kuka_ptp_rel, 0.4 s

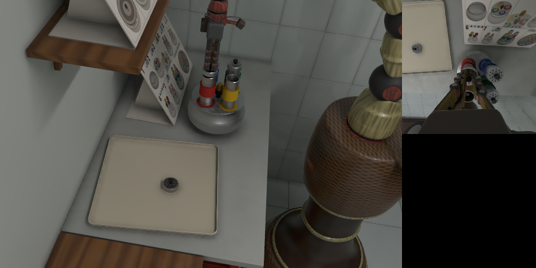R joints 21 10 26 83 0 61 -9, 583 -208 295, -1 0 -100, -21 -98 0, 13. Torso joints 251. Camera 883 1023 1168, -17 -70 -69, -98 15 9

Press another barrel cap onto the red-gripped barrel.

PTP_REL {A1 0.09, A2 0.21, A3 0.68, A4 0.42, A5 0.39, A6 -1.62, A7 0.22}
GRIP(0.0)
